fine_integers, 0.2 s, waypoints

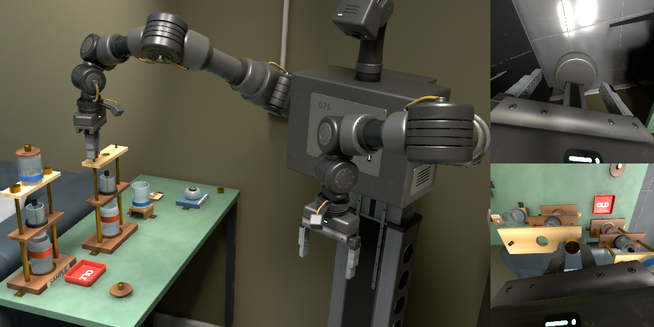R 468 -594 308, 0 0 -100, 80 60 0, 26. L 365 129 234, 0 0 -100, 0 -100 0, 110. Base. Camera 1233 664 853, -69 -62 -37, -68 73 3
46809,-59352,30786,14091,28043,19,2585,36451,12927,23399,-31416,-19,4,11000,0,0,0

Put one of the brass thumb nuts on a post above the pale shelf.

46847,-59364,30379,14088,28039,18,41,36448,12966,23398,-31420,-19,0,11000,0,0,1
